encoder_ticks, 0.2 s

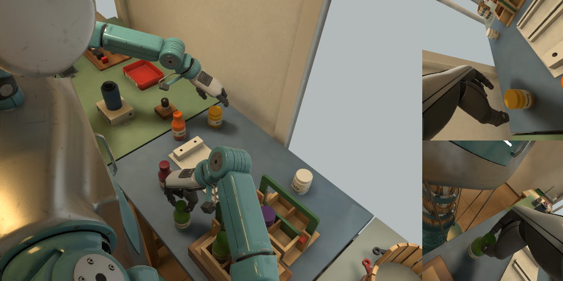R joints 48 16 -70 103 78 -81 -47, 266 27 107, -10 -7 -99, -55 83 0, 12, tips 15 27 124, 15 64 125, 7 44 71. L joints 47 63 -62 98 61 -34 -28, 525 328 113, 35 24 -91, -56 83 0, 42, tips 15 -8 125, 15 -86 126, 7 -44 74. Torso joints 359. Base. Camera 125 -383 831, 32 58 -75, 89 -47 1
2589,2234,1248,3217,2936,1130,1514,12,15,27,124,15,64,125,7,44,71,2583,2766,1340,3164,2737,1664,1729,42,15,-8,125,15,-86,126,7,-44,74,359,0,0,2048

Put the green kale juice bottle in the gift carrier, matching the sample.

2593,2234,1251,3225,2940,1125,1522,0,17,52,116,19,41,116,7,44,68,2583,2766,1340,3164,2737,1664,1729,42,15,-8,125,15,-86,126,7,-44,75,359,0,0,2048
